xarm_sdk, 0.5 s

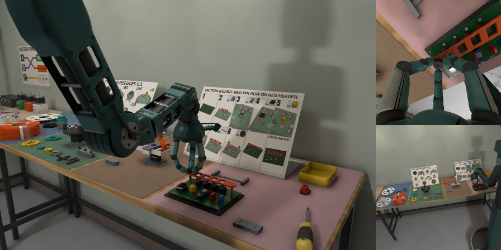R 540 115 63, 0 0 -100, -87 -49 0, 22, tips 0 -20 152, 17 10 152, -16 9 152. Base. Camera -104 -471 414, 72 66 -24, 67 -74 -2
arm.set_servo_cartesian([539.8, 114.7, 63.1, -179.9, -0.3, -60.9])
arm.set_gripper_position(129)
arm.move_thumb(0.0, -20.2, 151.9)
arm.move_index(16.8, 9.7, 152.1)
arm.move_middle(-16.4, 9.4, 152.1)
base.move(0.0, 0.0, 0.0)

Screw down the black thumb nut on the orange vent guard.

arm.set_servo_cartesian([540.2, 113.9, 64.9, -180.3, -0.2, -6.9])
arm.set_gripper_position(144)
arm.move_thumb(0.0, -21.2, 151.9)
arm.move_index(17.1, 9.3, 152.0)
arm.move_middle(-18.3, 10.4, 152.1)
